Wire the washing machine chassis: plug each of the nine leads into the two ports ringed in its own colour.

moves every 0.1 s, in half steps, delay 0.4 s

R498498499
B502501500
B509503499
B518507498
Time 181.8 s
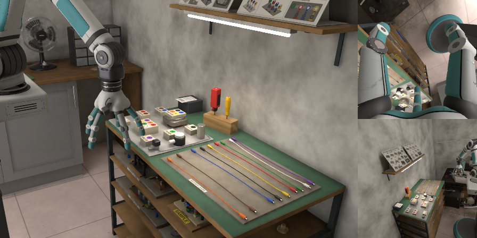C523 R451621503500600500442500581158t500410647i585472647m553573647r447573647l415472647e380493537

B527511496
B535514495
R502500507 B542516495
B547518494
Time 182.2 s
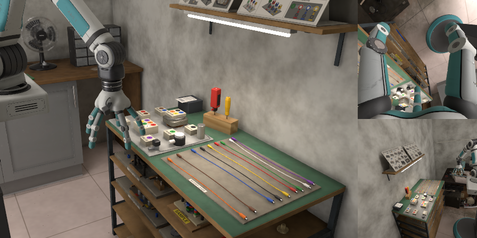C523 R452621504500600500442500581158t500410647i585472647m553573647r447573647l415472647e381493539

B551519493
B554520493
B555521493
B554521493
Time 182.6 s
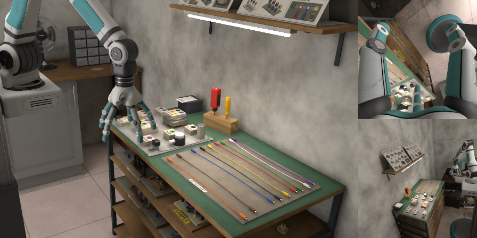C523 R461621517500600500443500582158t500410647i585472647m553573647r447573647l415472647e389493551

B552520494
B548518494
B543516494
B537514495
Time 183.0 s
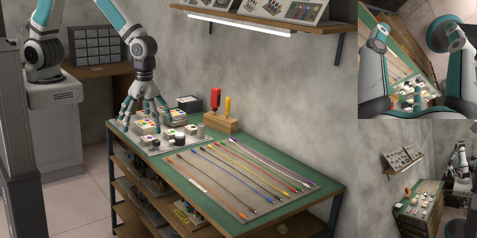C523 R474621535500600500445500583158t500410647i585472647m553573647r447573647l415472647e403493570

B529511497
B521508498
B512505498
hold
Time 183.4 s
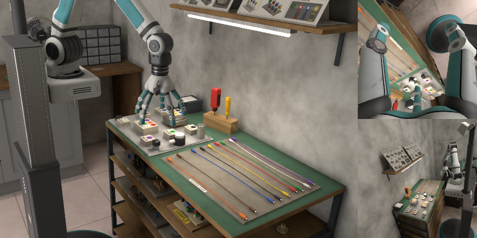C523 R486621551500600500446500584158t500410647i585472647m553573647r447573647l415472647e416493587

hold
hold
hold
hold
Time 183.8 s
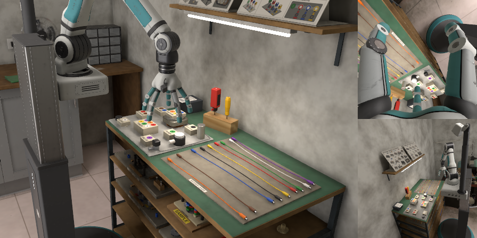C523 R490621557500600500447500585158t500410647i585472647m553573647r447573647l415472647e421493595

hold
hold
hold
hold
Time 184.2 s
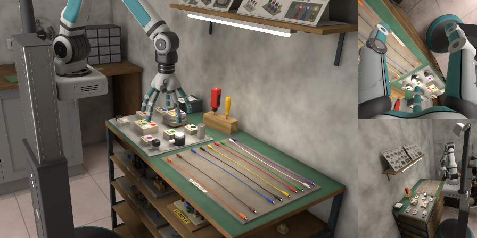C523 R490621556500600500447500585158t500410647i585472647m553573647r447573647l415472647e422493595

R498504499
R497516501e500518500
R499532502e497534501
R499544502e500546500
R500552500e505546497
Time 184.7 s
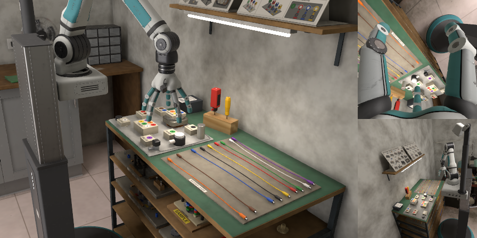C523 R490621557500600500447500585158t500410647i585472647m553573647r447573647l415472647e422493595

R498552499e505546497
R498544499e500544500
R498542499e500544500
R497540501e500542500
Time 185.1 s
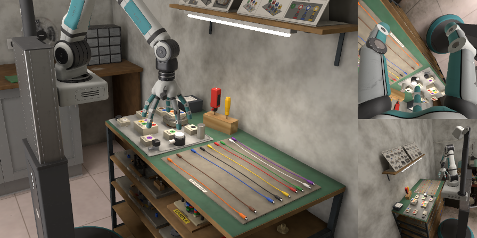C523 R490629557500600500447500585158t500410647i585472647m553573647r447573647l415472647e422500595

R499540502e500542500
R499540502e500542500
R498540499e500542500
R498538499e498540499
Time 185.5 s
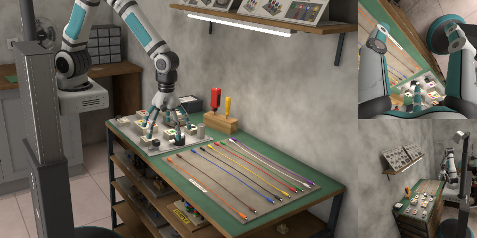C523 R490638556500600500447500585158t500410647i585472647m553573647r447573647l415472647e423509594

R498532499e495540503
R499520502e492532504
hold
hold
